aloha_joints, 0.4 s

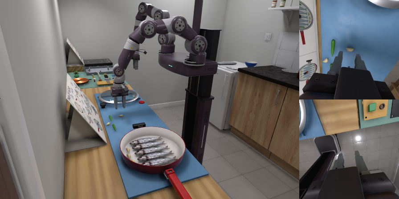R joints 60 20 39 105 0 16 -60, 218 -463 170, 0 1 -100, -1 -100 -1, 35. L joints -11 50 36 65 0 29 -79, 500 104 82, 0 0 -100, -100 -1 0, 38. Torso joints 871. Base. Camera 731 1153 577, -35 -85 -39, -93 37 2
[-0.187, 0.869, 0.621, 1.141, 0.002, 0.505, -1.380, 0.40, 1.048, 0.348, 0.681, 1.835, 0.003, 0.283, -1.043, 0.37, 0.871, 0.000, 0.000, 0.000]

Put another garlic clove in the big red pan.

[-0.187, 0.897, 0.622, 1.125, 0.002, 0.492, -1.379, 0.40, 1.048, 0.348, 0.681, 1.834, 0.002, 0.283, -1.042, 0.37, 0.871, 0.000, 0.000, 0.000]
